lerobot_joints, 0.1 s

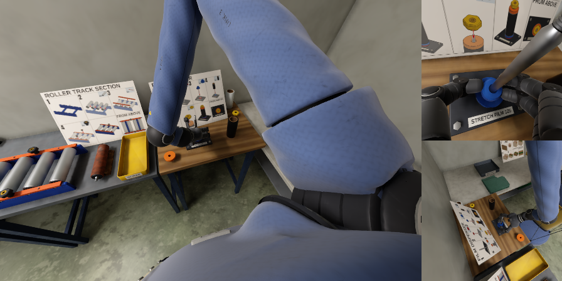R joints 119 1 -146 134 -76 -29 -33, 657 -211 45, 59 -43 -68, -40 -89 21, 27, tips 0 -25 159, 15 21 159, -15 27 161. Torso joints 652. Camera 126 -38 625, 59 -29 -75, -44 -90 0
{"j1.pos": 118.9, "j2.pos": 1.2, "j3.pos": -145.8, "j4.pos": 133.7, "j5.pos": -75.6, "j6.pos": -29.0, "j7.pos": -33.2, "grip.pos": 17, "thumb_x.pos": 0.0, "thumb_y.pos": -25.3, "thumb_z.pos": 158.7, "index_x.pos": 15.2, "index_y.pos": 21.0, "index_z.pos": 159.0, "middle_x.pos": -15.2, "middle_y.pos": 26.6, "middle_z.pos": 160.9, "t1.pos": 652.0}

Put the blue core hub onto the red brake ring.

{"j1.pos": 118.9, "j2.pos": 1.2, "j3.pos": -145.8, "j4.pos": 133.8, "j5.pos": -75.6, "j6.pos": -29.0, "j7.pos": -33.2, "grip.pos": 15, "thumb_x.pos": 0.0, "thumb_y.pos": -24.3, "thumb_z.pos": 157.7, "index_x.pos": 15.2, "index_y.pos": 21.7, "index_z.pos": 159.1, "middle_x.pos": -15.2, "middle_y.pos": 23.6, "middle_z.pos": 159.9, "t1.pos": 651.9}
